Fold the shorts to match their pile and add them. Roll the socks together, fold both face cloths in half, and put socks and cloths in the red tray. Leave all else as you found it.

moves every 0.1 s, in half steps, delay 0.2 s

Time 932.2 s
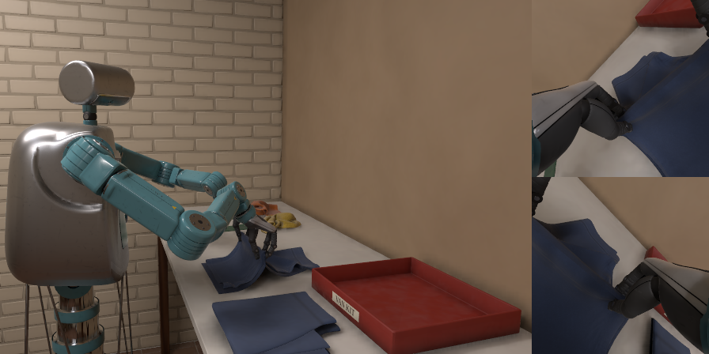C509 R496614583499600500595501532005t515530625i521549625m506550626e455579504 L480615631499600500405499468003t515468625i522450626m505449625e403565674

L500500500
hold
hold
hold
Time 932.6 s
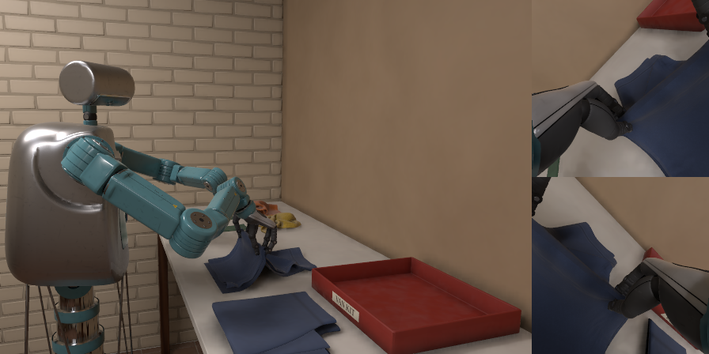C509 R496614583499600500595501532005t515530625i521549625m506550626e455579504 L480614631499600500405499468003t515468625i522450626m505449625e403565674

R500478500 L500478500
R500456500e514478502 L500456500
R500446500e517474504 L500446500
R500448498e515476504 L500448500
R500446500 L500446500
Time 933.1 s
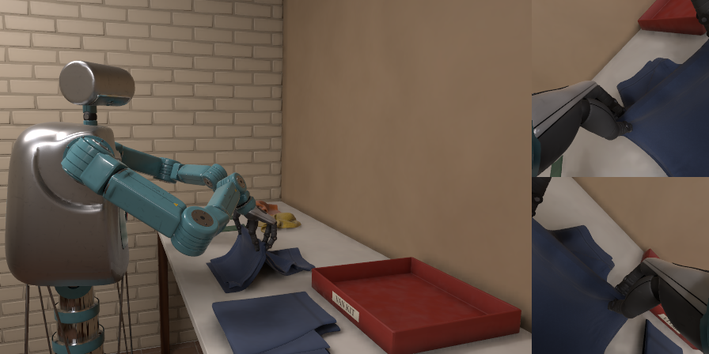C509 R497608583499600500595501532005t515530625i521549625m506550626e457576505 L480608631499600500405499468003t515468625i522450626m505449625e404562675

R500446500 L500446500
R500448502 L500446500
R500448500 L500448500
R500448500 L500448500
